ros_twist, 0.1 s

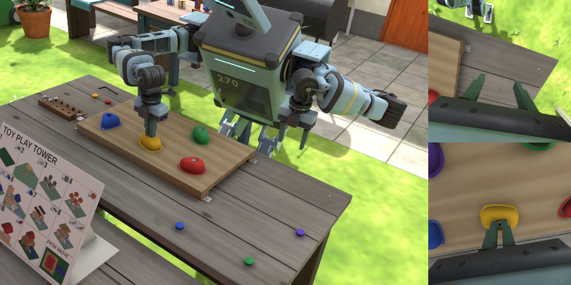R 540 -109 888, 0 0 -100, 9 100 0, 11. L 380 336 955, 0 0 -100, 0 100 0, 62. Base. Camera 1549 665 1684, -75 -39 -54, -51 85 9

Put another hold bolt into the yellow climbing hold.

right_twist: {linear: {x: 0.000, y: 0.000, z: 0.005}, angular: {x: 0.00, y: 0.00, z: 0.00}}
right_gripper: {position: 0.026}
left_twist: {linear: {x: 0.000, y: 0.000, z: 0.000}, angular: {x: 0.00, y: 0.00, z: 0.00}}
left_gripper: {position: 0.062}
cmd_vel: {linear: {x: 0.000, y: 0.000}, angular: {z: 0.00}}
